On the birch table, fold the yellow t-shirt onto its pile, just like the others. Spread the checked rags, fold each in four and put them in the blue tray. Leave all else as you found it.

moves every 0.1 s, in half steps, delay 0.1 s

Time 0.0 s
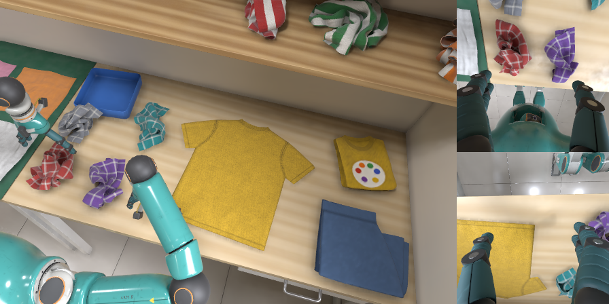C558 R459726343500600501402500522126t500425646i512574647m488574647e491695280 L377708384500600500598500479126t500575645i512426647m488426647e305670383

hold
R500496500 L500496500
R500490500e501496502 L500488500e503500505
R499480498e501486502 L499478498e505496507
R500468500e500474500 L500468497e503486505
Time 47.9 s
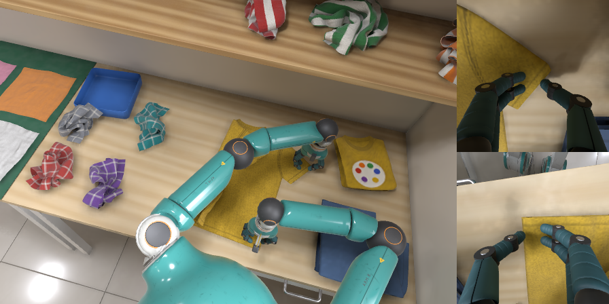C558 R541757331499600500406499534024t500479645i512520647m488520647e614696312 L590757400497600501594503466023t500521645i512480647m488480647e521699374

R495508503 L497510504
hold
hold
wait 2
R500502500 L500504500
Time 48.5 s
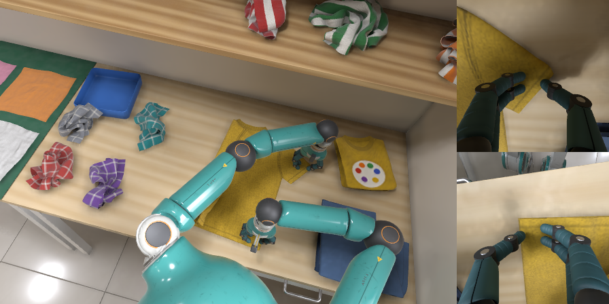C558 R541758331499600500406499534024t500479645i512520647m488520647e613697312 L590759401496600502594505466023t500521645i512480647m488480647e522700374

R500504500 L500506500
R500506500 L500506500
R500506500 L500506500
R500506500
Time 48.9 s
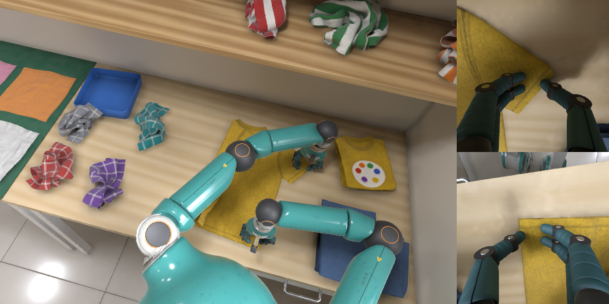C558 R541759331499600500406499534024t500479645i512520647m488520647e613698312 L590759401496600502594504466023t500520645i512480647m488480647e522700374

R500506500 L500506500
Lt500501501
Rt500502500i500498500m500498500 L498508501t500499500i500502499m500502499
R498504501t500506498i500495499m500496499 L496506502t500495499i500505499m500504499
Rt500511496i500491497m500492497 L495506503t500490497i500509498m500508498
R498506501t500515494i500488496m500488496 L495506503t500485494i500512496m500512496
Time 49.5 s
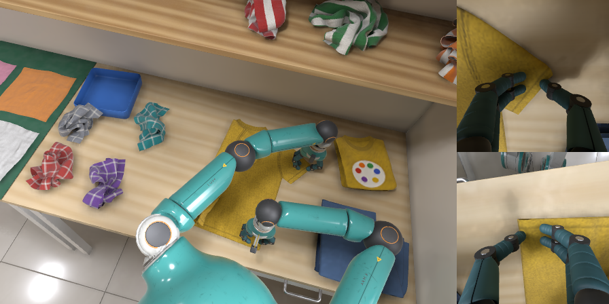C558 R540759331499600500406499534020t500481645i512518646m488518646e613698313 L590759401496600502594504466020t500519645i512482646m488482646e522700374

R496504502t500515494i500488496m500487496 L496504502t500484493i500514495m500514495
R496502502i500491497 L496502502t500490496m500510497
R496502502t500506498i500493498m500493498 L496502502t500496499i500505499
R496502502t500504499i500496499m500496499 L496504502t500499501m500501501
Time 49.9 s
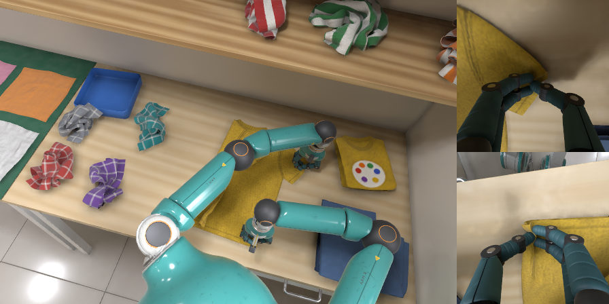C558 R540760332499600500406499534000t500495640i512507643m488508643e612698313 L589760401496600502594505466000t500504639i512493643m488495642e521701375

R496504502i500496499m500496499 L496506502
R496504502t500504499 L496506502t500499501i500503500m500500501
R496504502t500508497i500493498m500493498 L496506502t500496499i500504499m500502500
R496504502 L495506503t500496499
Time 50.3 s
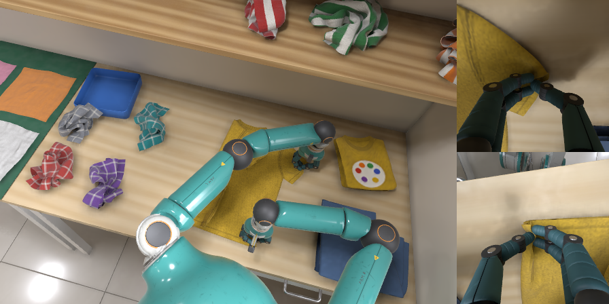C558 R539760332499600500406499534000t500494641i512507643m488507643e611698314 L588760401496600502594504466000t500505641i512494643m488495643e520701376

R496504502t500514493i500489495m500489495 L493508503t500493497i500507498m500505498
R496504500i500489495
R496504500t500518490i500485493m500485493 L495506503t500486493i500512495m500510496
R496504502t500519489i500484492 L494506501t500481489i500516492m500514493
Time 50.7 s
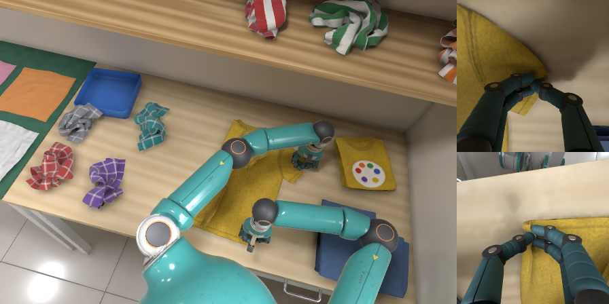C558 R538760332499600500406499534000t500495641i512506644m488506643e611698314 L588760402496600502594504466000t500504641i512495644m488497643e519701377

R496504502m500484493 Lt500482489i500515492m500515492
Ri500484492 L498504501t500483490m500515493
Rt500519488 L498506501i500512494
Rm500484492
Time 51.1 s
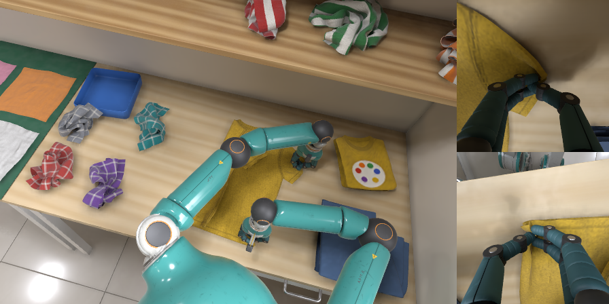C558 R538760332499600500406499534000t500495641i512505644m488505643e610698314 L587760402496600502594504466000t500500640i512501642m488498643e518701377

Rt500520488 Lt500483489i500513493
R500506500i500484492 Lm500515492
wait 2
R498502501 L496498502497500499500
R498500501498498496500 L495492503498500496500
R496496502497498495500 L493484503497498495500
R495492503497500495500 L490476503497498493500i500513493m500515492
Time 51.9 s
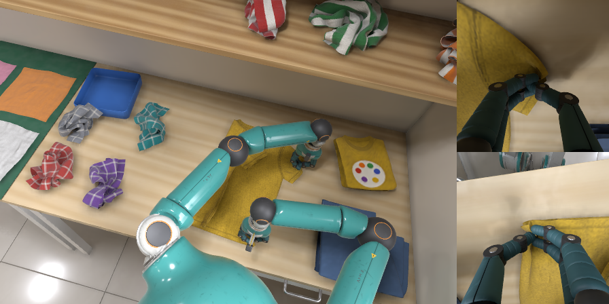C558 R537760333502600499406502533000t500496641i512505644m488505644e609698315 L586759402498600501594502467000t500499640i512501642m488499643e516700379

R496488500497500495500 L491472504497500493500
R496488500497500495500i500483492 L493474503497500493500
R496490502500500496500 L494478501497500493500
R498492501500500496500 L495484503
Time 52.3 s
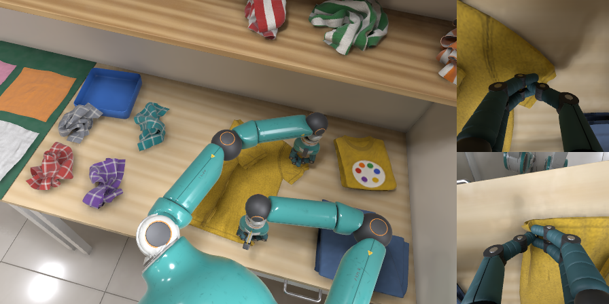C558 R537757333505600498406506534000t500496642i512505644m488505644e606695317 L584753403504600498594496467000t500499640i512501642m488499643e510697382

Ri500483491 L496492502499500498500
Rm500483492
L500500500
R500500500 L500500500
Lt500488492i500510495m500511494
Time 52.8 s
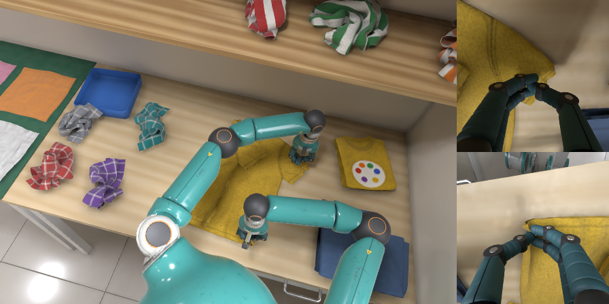C558 R536757333507600498406507533000t500495642i512505644m488505644e605695317 L584752403504600498594495467000t500499640i512501642m488499643e509697383

Rt500521487 L502502499501500502500t500499499i500500501m500501500
L504506498t500514504i500487504m500489504
L506508499502500504500t500513505i500488504
Rm500483491 L506508499502500504500t500519504i500482503m500484503
L507506497502500504500t500508502i500493502m500493501
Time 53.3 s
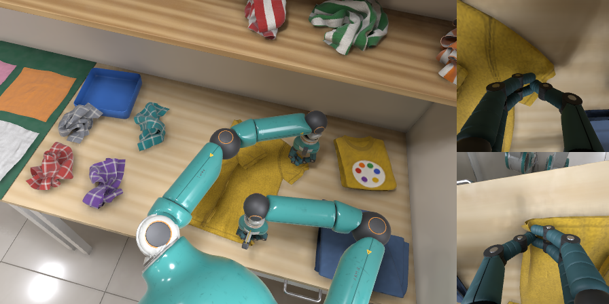C558 R536757333507600498406507534000t500496642i512505644m488505644e605695317 L585753403502600499594497467002t500510644i512491646m488491646e512697381

L507506497502500504500t500510501i500490501m500489501
L508508498502502504500t500503500i500497500m500496500
L507508497502502504500t500508501i500491500m500492500
L505506497502500504500t500502500i500498499m500498499
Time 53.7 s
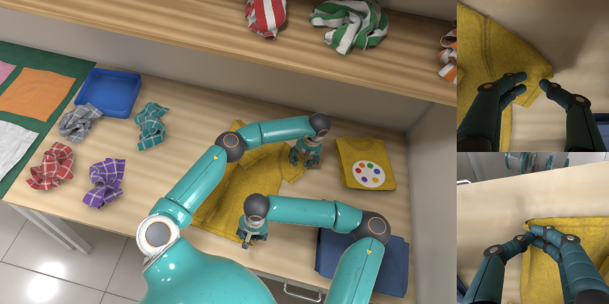C558 R536757333507600498406507534000t500496642i512505644m488505644e605695317 L586755402500600500594500466022t500520645i512481647m488481647e515698379

L506506499502500504500t500507500i500493500m500494500
L504504500t500504500i500496500m500496500
L504502498501500502500
hold
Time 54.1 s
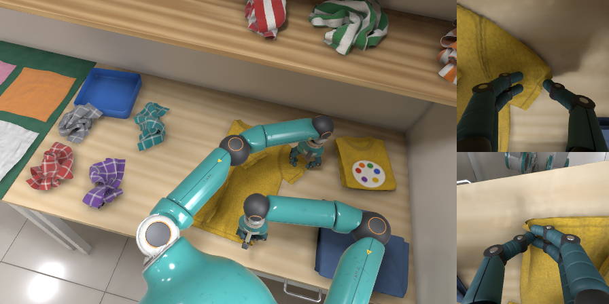C558 R537757333506600498406507533000t500496642i512505644m488505644e605695317 L587756402498600501594502466034t500526645i512475647m488475647e518698377

hold
hold
L495506503
L491512504
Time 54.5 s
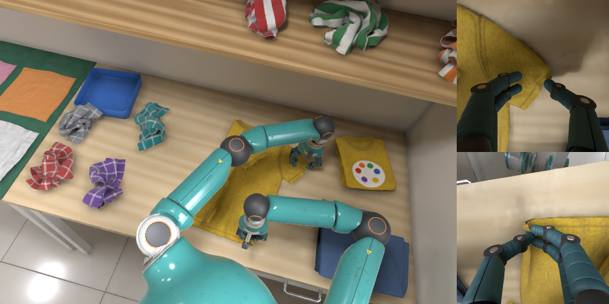C558 R536757333506600498406507533000t500496642i512505644m488505644e605695317 L587756402497600501594503466035t500527645i512475647m488475647e518699377

L490516507
L492514506
L495508503
hold
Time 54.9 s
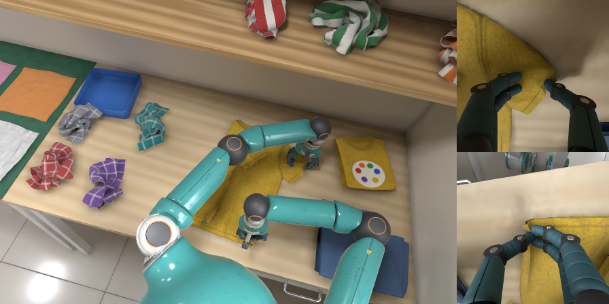C558 R536757333506600498406507533000t500496642i512505644m488505644e605695317 L585759403497600501594503466035t500527645i512475647m488475647e516700379

hold
hold
L500504500
L500506500
L500508500
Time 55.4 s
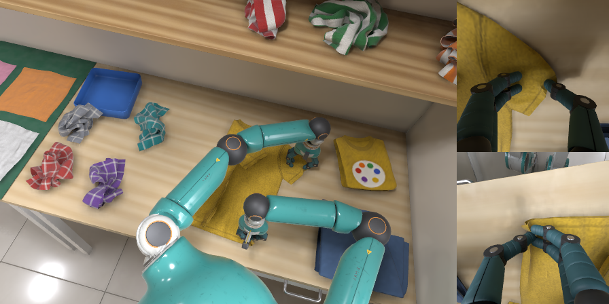C558 R536757333506600498406507534000t500496642i512505644m488505644e605695317 L585759403497600501594503466035t500527645i512475647m488475647e516700379

hold
L498508501500500500500
hold
Lt500501501
Li500501500m500501500
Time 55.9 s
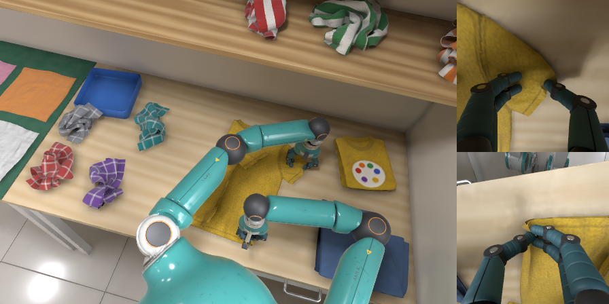C558 R536757333507600498406507534000t500496642i512505644m488505644e605695317 L585759403498600501594502466035t500527645i512475647m488475647e515700379

L498508501t500497499i500504499m500503499
L496508502t500493498i500507498m500507498
Lt500487496i500510497m500510497
L496508500t500483494i500513496m500513496
L496506500t500484494i500513496m500513496
L496504502t500490497m500510498
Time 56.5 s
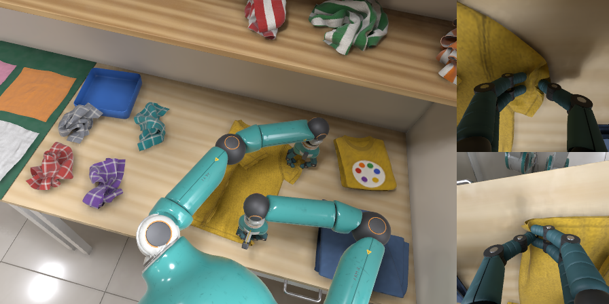C558 R536757333506600498406507533000t500496642i512505644m488505644e605695317 L584760403498600501594502466009t500512640i512486643m488486643e514700380

L496504502t500497501i500505500m500505500
L496504502t500502503i500501502m500501502
L496506502t500503503i500499502m500499502
Lt500503503m500498502
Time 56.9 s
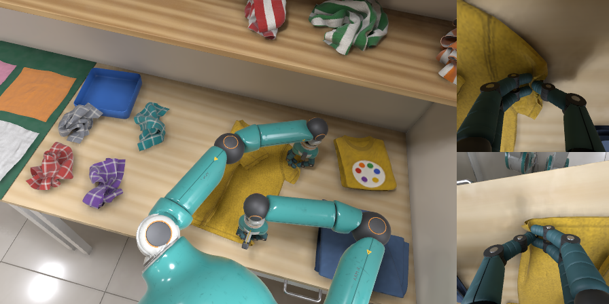C558 R536757333507600498406507533000t500496642i512505644m488505644e605695317 L584760403498600501594502466000t500508641i512492643m488492643e514700381

L496508502t500504503i500497502m500496502
L496508502t500508504i500494503m500494503
L495508503t500509504i500493503m500492503
Lt500507504i500494503m500494503
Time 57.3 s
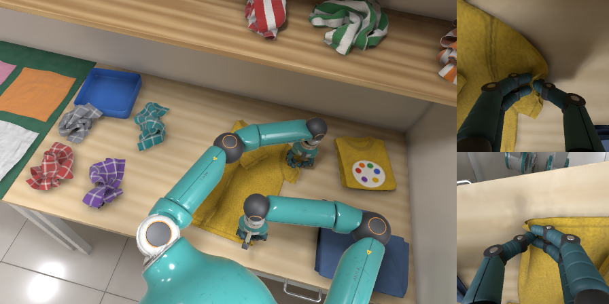C558 R536757333507600498406507534000t500496642i512505644m488505644e605695317 L583760404498600501594502466002t500510643i512490644m488490644e513700381

L496510502t500501501i500499501m500499501
L496510502t500496499i500504499m500504499
L495510503t500490496i500509497m500509497
L495508503t500484493i500513495m500513495
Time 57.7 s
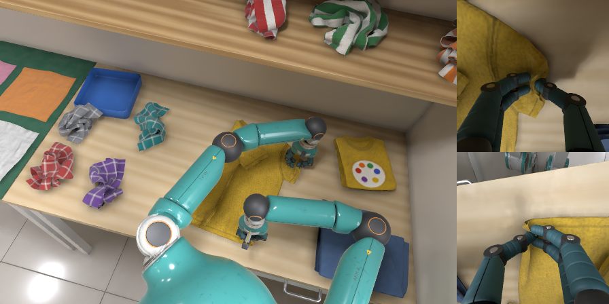C558 R536757333506600498406507534000t500496642i512505644m488505644e605695317 L583760404498600501594502466002t500509643i512490645m488490645e512700382

L496506502t500484492i500513495m500513495
L496506500t500482490i500514493m500515493
Lt500480488i500516492m500517492
L496506502t500479488i500516492m500517492
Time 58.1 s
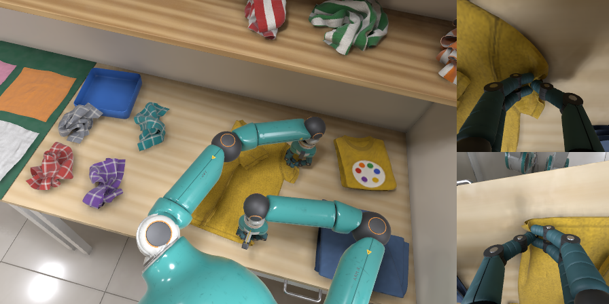C558 R536757333506600498406507534000t500496642i512505644m488505644e605695317 L582760404498600501594502466000t500506642i512494644m488493644e511700382

Lt500479487m500518491
L496508502i500516492
hold
hold
L498508501
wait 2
L498502501500500500500
R498498501499500498500 L496498502
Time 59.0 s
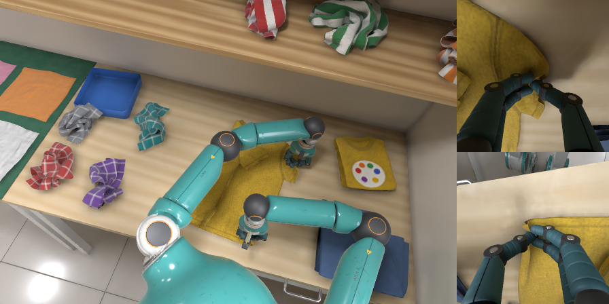C558 R536757333507600498406507534000t500496642i512505644m488505644e605695317 L582760404498600501594502466000t500505642i512495644m488493644e511700382

R498496501 L496492502499500498500
R498494501499500498500 L498488501
R496494502499500498500 L498484501500500496500
R496494502499500498500 L496482502
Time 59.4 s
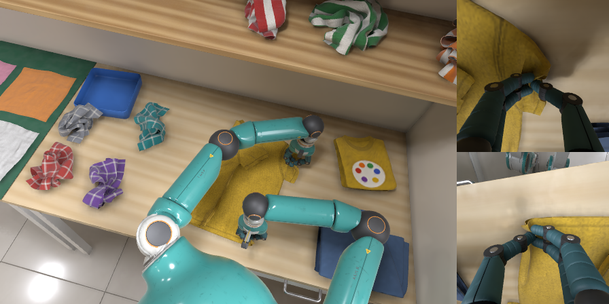C558 R536756333508600497406508534000t500496642i512505644m488505644e604694318 L581758404499600501594501466000t500505642i512495644m488493644e509699383

R496494502498500496500 L493482503500498496500
R496494502498500496500 L492482502498500496500
R496496502498500496500 L490480503500500496500
R496494502500500496500 L490480503499500494500
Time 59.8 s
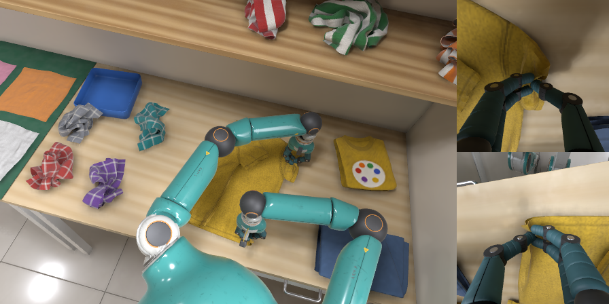C558 R535754333510599496406511533000t500496642i512505644m488505644e602693319 L579754405502600500594498466000t500505642i512495644m488493644e505697385

R495494503499500494500 L489480505499500494500
R492494502497500495500 L487480504499500494500
R492494502497500495500 L485480505499500494500
R495492503497500495500 L485480505498500492500
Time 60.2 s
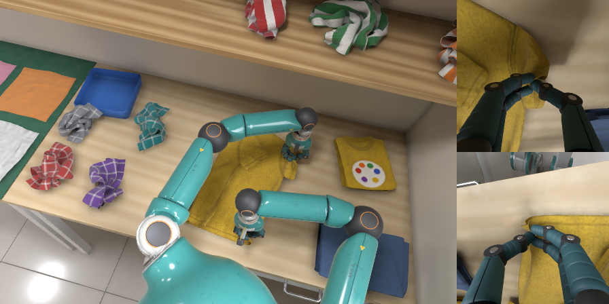C558 R534753334514599495407515533000t500496642i512505644m488505644e598691321 L577750406507600500594493466000t500505642i512495644m488493644e499695388

R493492503497500495500 L483478506498500492500
R491492504499500494500 L479478508500498491500
R490492503498500492500 L476478509501498488500
R490492503496500491500 L471478509501500488500
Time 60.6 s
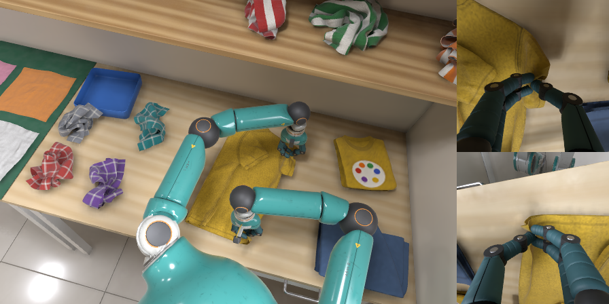C558 R533751334519598494408520533000t500496642i512505644m488505644e593689322 L573745407514599500594487467000t500505642i512495644m488493644e491693391

R488492503496500491500 L468476511500500487500
R488492503497500490500 L464476513500498487500
R487492504497500488500e461478508 L460478513502498486500
R487492506497500488500e461474506 L460480513502498486500
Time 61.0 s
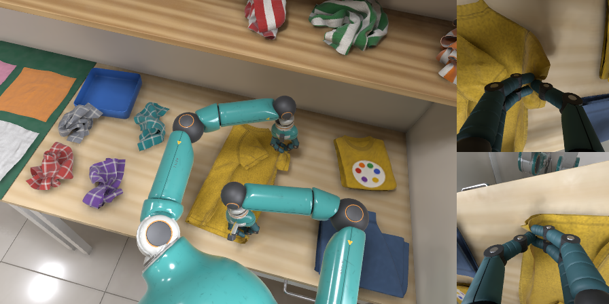C558 R530749335525596491409527533000t500496642i512505644m488505644e586686324 L566740410524597501592478468000t500505642i512495644m488493644e477692393

R485494505497498488500e460474504 L460484515499498485500i500516492
R487496504495498489500e460480504 L462490514499500485500
R487498504495500489500 L462494514500500487500
R487500504497500488500 L464496513498498487500
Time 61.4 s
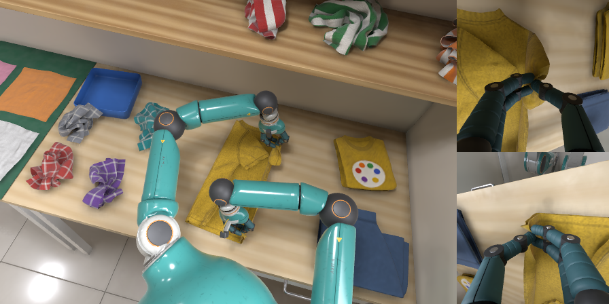C558 R527748336534593488412536531000t500496642i512505644m488505644e578682325 L558737413535594502589468468000t500505642i512495644m488493644e464693394

R487504504497500488500e462496505 L464504513498498487500
R487504504497500488500e461488501 L463508511498500487500
R488506503497500488500e458486500 L465510510497500488500
R488508503497500488500i500482491e458492500 L466514512497500488500
